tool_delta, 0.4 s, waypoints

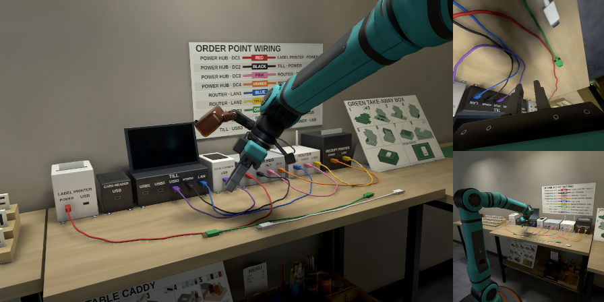R 0 240 812, -57 82 2, -1 1 -100, 23. Camera 330, -1 19 98, 100 5 0

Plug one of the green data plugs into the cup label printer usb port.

R483577529473499463500
